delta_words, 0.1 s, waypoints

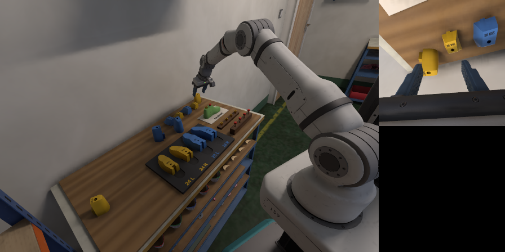R 24 461 991, -23 91 34, -83 0 -56, 63. Base. Camera 589, -5 58 81, 100 8 0

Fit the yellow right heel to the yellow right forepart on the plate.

R left 6 down 7 away 46 tipaway 1 B500500500
